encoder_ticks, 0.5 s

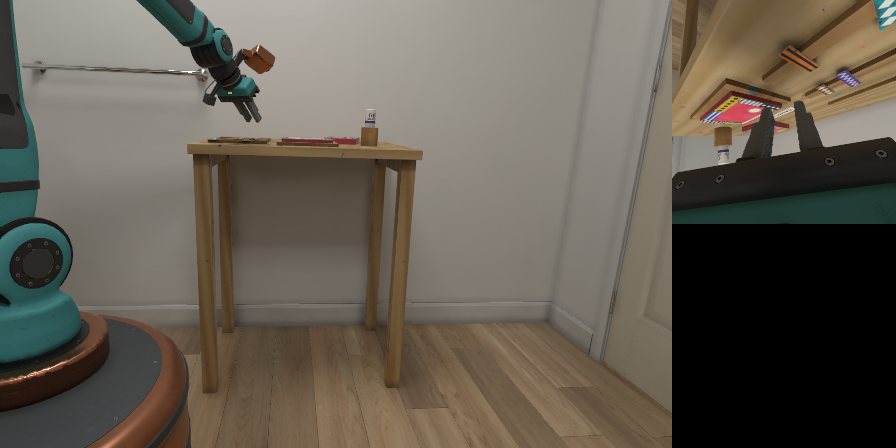R joints 8 -4 120 -10 21 12, 721 -111 876, 67 -16 -72, 22 98 -1, 25. Camera -444 -681 869, 94 25 -23, 26 -96 3
2144,1998,3413,1939,2286,2182,25

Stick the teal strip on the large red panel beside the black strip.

2126,1956,3448,2445,2378,1483,25
